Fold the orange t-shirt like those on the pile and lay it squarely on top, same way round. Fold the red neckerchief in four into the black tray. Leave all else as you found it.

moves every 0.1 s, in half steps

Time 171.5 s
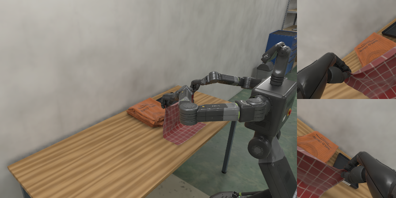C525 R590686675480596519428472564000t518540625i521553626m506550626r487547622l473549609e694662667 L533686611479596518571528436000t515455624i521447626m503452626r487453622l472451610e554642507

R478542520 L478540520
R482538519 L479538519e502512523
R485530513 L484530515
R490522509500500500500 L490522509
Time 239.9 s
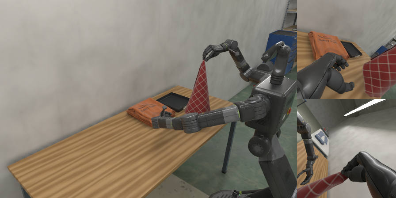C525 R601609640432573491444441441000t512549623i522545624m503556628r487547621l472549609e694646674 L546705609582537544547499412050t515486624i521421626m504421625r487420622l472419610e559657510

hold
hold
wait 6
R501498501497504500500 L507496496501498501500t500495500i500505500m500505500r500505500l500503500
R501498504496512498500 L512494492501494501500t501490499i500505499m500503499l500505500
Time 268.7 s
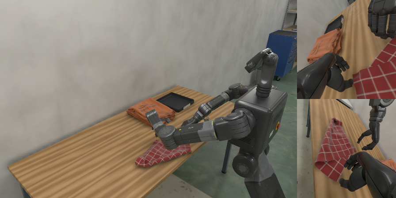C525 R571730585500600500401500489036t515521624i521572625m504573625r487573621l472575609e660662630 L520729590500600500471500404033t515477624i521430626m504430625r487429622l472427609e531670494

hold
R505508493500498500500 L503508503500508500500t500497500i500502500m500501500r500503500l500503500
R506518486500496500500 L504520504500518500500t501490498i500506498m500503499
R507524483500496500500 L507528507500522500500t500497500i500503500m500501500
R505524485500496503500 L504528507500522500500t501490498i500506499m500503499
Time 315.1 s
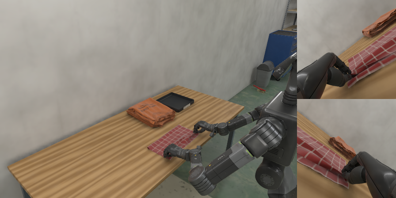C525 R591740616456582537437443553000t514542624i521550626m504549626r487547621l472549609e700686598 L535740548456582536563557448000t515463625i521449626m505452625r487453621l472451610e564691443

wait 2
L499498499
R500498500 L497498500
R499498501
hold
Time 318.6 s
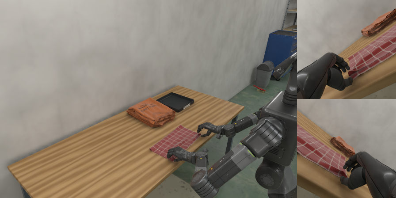C525 R601740608457583536436444553022t515528624i521565625m504565625r487566622l472568609e708685598 L544740540458583536564556447023t515472624i521435626m504434625r487434621l473432609e564690435

R519492485497500497500 L517492482497500497500
R518484487495500494500 L512484484495500494500
R518478490493500493500 L512478484493500493500
R516474491493500493500 L511474485493500493500
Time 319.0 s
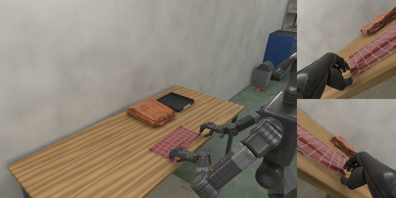C525 R604737605460585533435448555022t515528624i521565625m504565625r487566622l472568609e711683600 L547737536460585534566552445023t515472624i521435625m504434625r487434621l473432609e564688432

R512462495491500490500 L503462492491500490500e478472496
R504448499488500487500 L496448498488500487500e470464503
R500438503487500485500 L493438504487500485500e468462507
R500442503488500484500 L494442503488500487500e473466508
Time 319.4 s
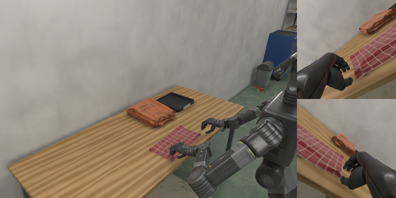C525 R606728604467590527431457558022t515528624i521565625m504565625r487566622l472568609e711676604 L547729535468591527570542442023t515472624i521435625m504434625r487434621l473432609e559682432

R499460501 L496460501492500491500e483478505
hold
R501498499
L500498500
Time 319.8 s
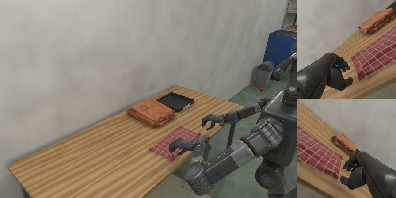C525 R606724604471593524429462559022t515528624i521565625m504565625r487566622l472568609e711673606 L547724535471593524571537441023t515472624i521435625m504434625r487434621l473432609e557680432

hold
hold
L496504504497502497500t500503500i500497500m500497500r500497500l500497500
L490508509492502491500t500509500i500491500m500492500r500491500l500491500
L484512515488502487500t500510500i500489500m500490500r500489500l500490500
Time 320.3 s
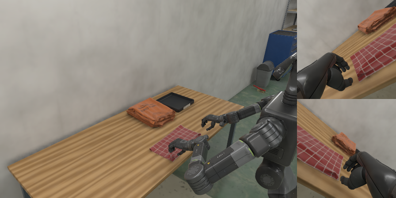C525 R606724604471593524429462559022t515528624i521565625m504565625r487566622l472568609e711673606 L546725536474594522572534439029t515475624i521432625m504431625r487431622l472428609e556679434

L479516522484502482500i500492500r500492500
L476520524481502479500
L475520526481502479500
L476520524484504479500
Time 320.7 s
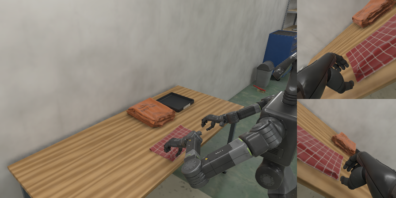C525 R606724605471593524429462559022t515528624i521565625m504565625r487566622l472568609e711673606 L541729540487599510574517435044t515482624i521424625m504424625r487423622l472422609e554677441

L476520524484502479500
L481516517485502484500
L487510512489502488500
L494504505e494490514
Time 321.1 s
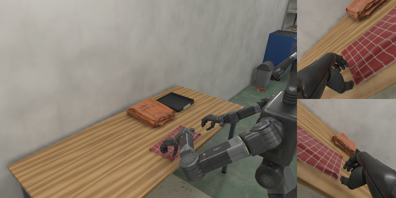C525 R606724605471593524429462559022t515528624i521565625m504565625r487566622l472568609e711673606 L538733544499600501574501433044t515482624i521424625m504424625r487423622l472421609e552676448

hold
hold
R501496499
hold
hold
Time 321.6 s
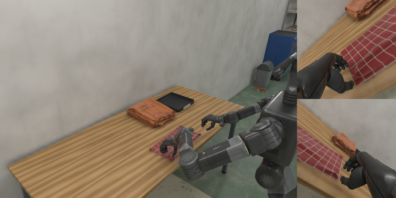C525 R606724605471593524429462559022t515528624i521565625m504565625r487566622l472568609e711673606 L538733544500600500574500433044t515482624i521424625m504424625r487423622l472421609e552675449

R499498493t500497500i500503500m500503500r500503500l500503500 L496476493t500497500i500503500m500502500r500503500l500503500
R498498486499500499500t500492500i500508500m500508500r500508500l500508500 L491456487500502500500t500496500i500502500m500500501
R494498473496502498500 L489454488500510500500t501489498i500505499m500502500
R491498463495508497500 L495472491501518499500t500499500i500501500m499500500
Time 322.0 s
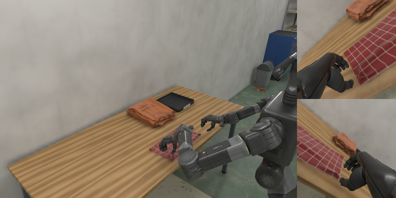C525 R605724602472593523429463560034t515522624i521571625m504572625r487572622l472574609e709674605 L536727543500600500573500431038t515478624i521426625m504424625r487426622l472424609e550672446

R486498454493512495500 L500486494503528497500t500502500m500502500
R483498451492514494500e447524491 L502494496503534497500
R482498449490516492500 L503498495500538497500
R482498447490516492500 L506498495500538497500
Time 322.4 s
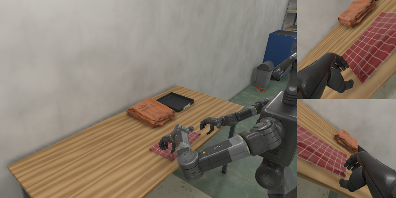C525 R602724593478595520434470569038t515520624i521573625m504573625r487574622l472576609e700679603 L536726542502600501556500417038t515479624i521427625m504426625r487426622l472424609e549669442

R479498444490516492500 L507498493503538497500
R480500442490516492500 L509498492503536497500
R478500439489516494500 L510498493503536497500
R478500436489516494500e430526466 L510498493503538497500
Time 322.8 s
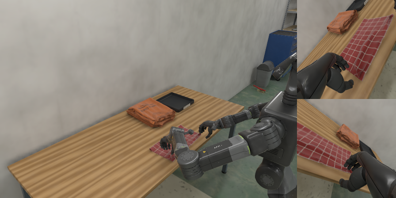C525 R598724581484598515441478578038t515520624i521573625m504573625r487574622l472576609e687686598 L538726541504600502532500405038t515479624i521427625m504426625r487426622l472424609e548666440

R475500434490516492500 L512498492503538497500
R473500431490516492500 L516498491503538497500
R471502426489516491500 L518498490502538496500
R471502426489516494500 L519498491503538497500
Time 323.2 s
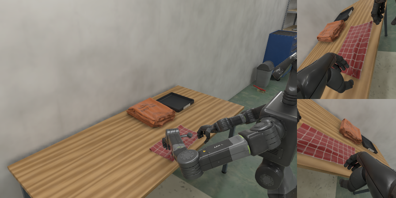C525 R593725567491599510449487585038t515520624i521573625m504573625r487574622l472576609e672691588 L540726539507600502506502400038t515479624i521427625m504426625r487426622l472424609e548664439

R470502422490516492500e428516438 L519496491503538497500e498496504
R469502418490516492500e427512434 L522498491503538497500e500498506
R466500417490516492500e429508430 L522498491501538499500
R469502420490514495500e425482455 L525500491501534499500
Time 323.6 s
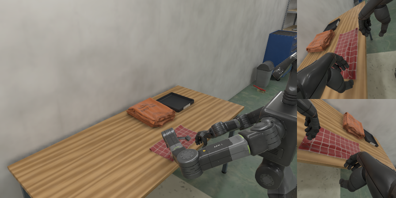C525 R586726551497600504459496591038t515520624i521573625m504573625r487574622l472576609e658694575 L544726537509600502480504402038t515479624i521427625m504426625r487426622l472424609e548664439

R475500434492512497500e427458482 L522498494501528499500
R483500454495508497500e441454494 L516498497501520499500
R493500477e468474494 L510498499501512499500
R499498490499502499500e487490498
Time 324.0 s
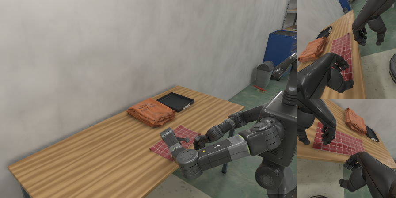C525 R582726540500600500465500594038t515520624i521573625m504573625r487574622l472576609e647687572 L547726537510599502465505406038t515479624i521427625m504426625r487426622l472424609e548665441

hold
hold
hold
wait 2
R504500502
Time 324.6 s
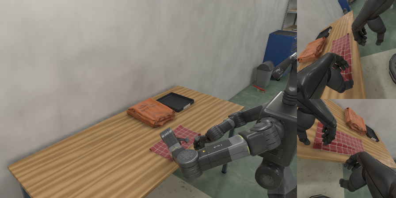C525 R582726540500600500465500594038t515520624i521573625m504573625r487574622l472576609e646687572 L547726536510599502465505406038t515479624i521427625m504426625r487426622l472424609e548665440

hold
hold
hold
B501501497
B504502490
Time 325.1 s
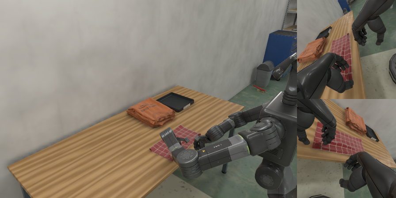C525 R582726540500600500466500594038t515520624i521573625m504573625r487574622l472576609e646687572 L547726537510599502465505407038t515479624i521427625m504426625r487426622l472424609e547665441

B510505479
B516507466
B520510455
B525512446
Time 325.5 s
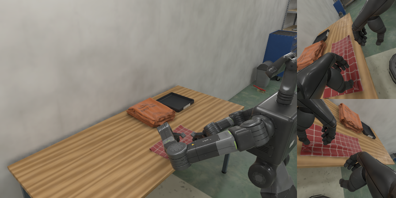C525 R581726550500600500476500597038t515520624i521573625m504573625r487574622l472576609e648687575 L545726551510599501455505411038t515479624i521427625m504426625r487426622l472424609e537665453

B529514437
B532514430
B534515425
B537516420
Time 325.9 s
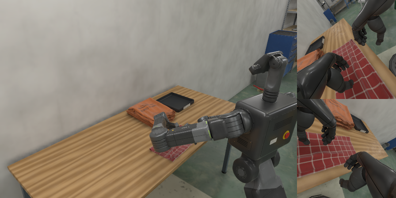C525 R581726571500600500496500600038t515520624i521573625m504573625r487574622l472576609e651687581 L546726579510599498438505422038t515479624i521427625m504426625r487426622l472424609e519665483

B538516418
L502498501 B537516419
B536516421
B535515424
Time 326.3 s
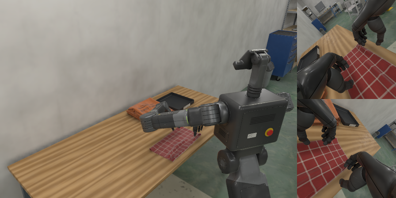C525 R586726594500600500520500598038t515520624i521573625m504573625r487574622l472576609e657687587 L554726610510599496421505439038t515479624i521427625m504426625r487426622l472424609e505665523

B533514429
B530514435
B526512442
B522510452
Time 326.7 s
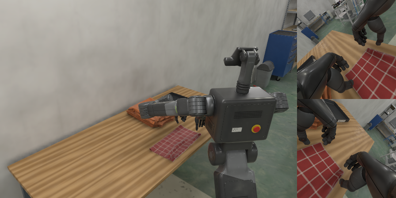C525 R594727611500600500537500593038t515520624i521573625m504573625r487574622l472576609e663687591 L566726632509599494411505455038t515479624i521427625m504426625r487426622l472424609e502665558

B517508464
B511506474
B506503486
hold
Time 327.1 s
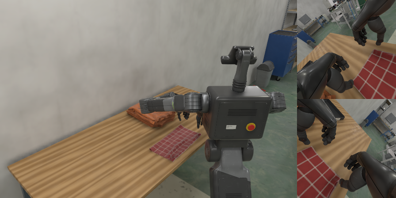C525 R598726616500600500543500590038t515520624i521573625m504573625r487574622l472576609e665687592 L571726640508599493408505460038t515479624i521427625m504426625r487426622l472424609e502665572

hold
hold
hold
hold
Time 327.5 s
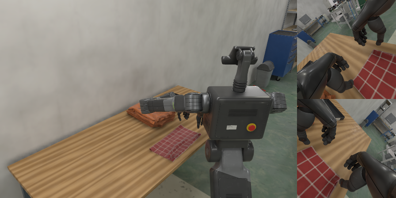C525 R598726616500600500543500590038t515520624i521573625m504573625r487574622l472576609e665687592 L571726639508599494408505460038t515479624i521427625m504426625r487426622l472424609e502665572

R498518502 L502518500498502502500
R496538504 L502538500498504504500
R496550506498500500500 L502550500498506506500
R494550508498500502500 L500548500498506506500
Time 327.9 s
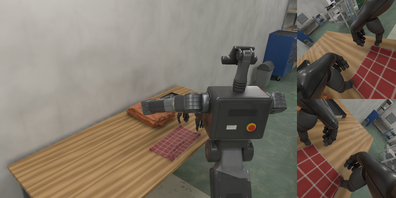C525 R596734617500600499543501590038t515520624i521573625m504573625r487574622l472576609e665689591 L570734640506600492407502463038t515479624i521427625m504426625r487426622l472424609e504668574

R494550508498500502500 L500548500498506506500
R494546508 L502546500498504504500
R496528504 L502530500498504502500
hold
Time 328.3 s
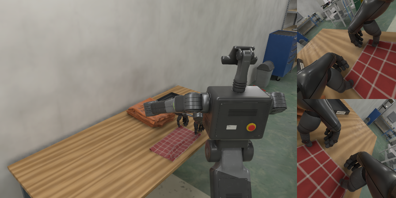C525 R595742619499600498543502590038t515520624i521573625m504573625r487574622l472576609e663691588 L570742640503599489406500466038t515479624i521427625m504426625r487426622l472424609e509672575

hold
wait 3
L504498498
hold
hold
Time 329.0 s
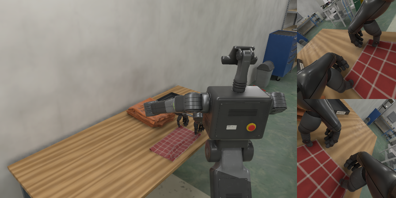C525 R595742619499600498543502590038t515520624i521573625m504573625r487574622l472576609e663692588 L571742640503599490406500466038t515479624i521427625m504426625r487426622l472424609e509672575

hold
hold
R502502498 L502500498
R502504498 L502504498
R502506498 L502506498
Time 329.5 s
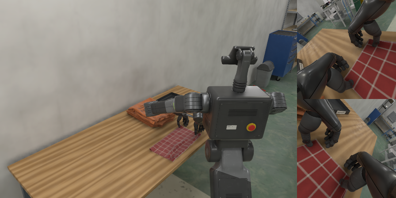C525 R595743619499600498543502590038t515520624i521573625m504573625r487574622l472576609e663692588 L571743640503599490406499466038t515479624i521427625m504426625r487426622l472424609e509672575

R502506500 L502506498
R502506498 L502506498
R502508498
L500506496
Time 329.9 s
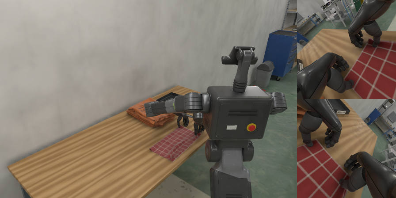C525 R595743619499600499543502590038t515520624i521573625m504573625r487574622l472576609e663692588 L571743640504599490406500466038t515480624i521427625m504427625r487426622l472424609e509673576

hold
R502506498498500500500
Lt500499501
Lm499498501
hold
Ri500501501
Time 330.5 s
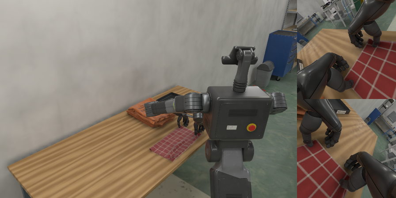C525 R595743619499600498543502590038t515520624i521573625m504573625r487574622l472576609e663692588 L571743640503599490406500466038t515479625i521427625m504427625r487426622l472424609e509672575

L500508498m500498501
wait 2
R502506498500500498500
R502506498502500498500
R502506498502500498500t500500501 Lt500500499
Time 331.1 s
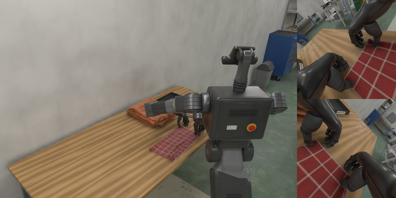C525 R595743619500600500543500590038t515521624i521573626m504573625r487574622l472576609e663692588 L571743640503599490406500466038t515479625i521427625m504427625r487426622l472424609e509672576

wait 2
Rt501499500i500500499 Lm500497502
Lm500497502
hold
Rt501498500
